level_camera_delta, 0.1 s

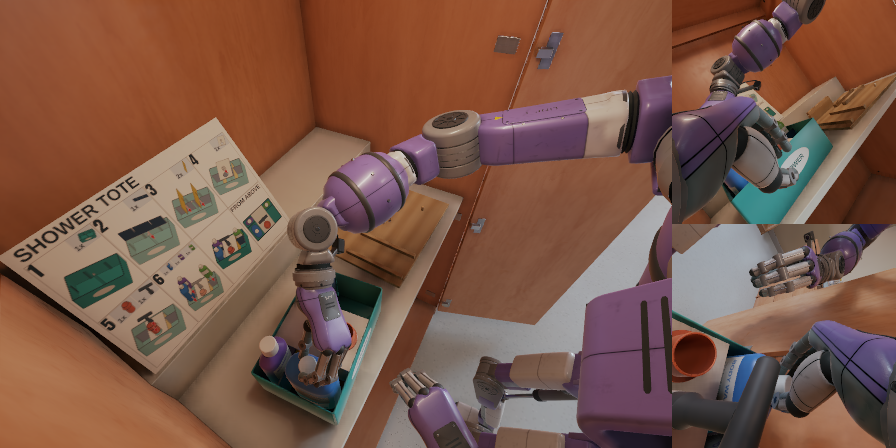R -76 529 175, -45 82 -36, 62 0 -78, 22, tips 15 27 124, 21 64 126, 4 65 125, -12 59 122. L 92 571 138, -24 81 54, 33 59 -74, 22, tips 15 -28 124, 21 -66 125, 4 -65 125, -13 -66 122. Base. Camera 697, -5 74 67, 100 7 0

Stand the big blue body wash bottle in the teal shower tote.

R502499499500500500485t501522493i499485495m500492497r500500500 L500500500500500500499t500500500i500500500m500500500 B500500500
